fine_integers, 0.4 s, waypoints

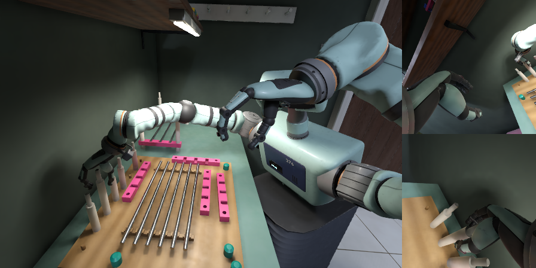R 772 -141 130, 0 0 -100, 99 -16 0, 40, tips 13 13 104, 17 65 105, 4 65 105. L 537 171 385, 41 -8 -91, -89 16 -42, 43, tips 9 -11 104, 18 -67 106, 4 -67 105. Base. Camera 710 381 512, -41 -81 -42, -90 44 4
77196,-14107,12970,23952,20296,15,4008,1291,1265,10413,1734,6538,10487,372,6527,10501,53710,17128,38535,-18127,21691,-4839,4338,898,-1072,10431,1791,-6655,10566,352,-6684,10521,0,0,0

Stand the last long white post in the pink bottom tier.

77200,-14124,12968,23950,20293,13,2504,1401,2437,10493,1921,6067,10662,293,6012,10685,53706,17135,38535,-18128,21691,-4840,4334,890,-1091,10431,1787,-6599,10562,343,-6636,10593,-1,-1,-2
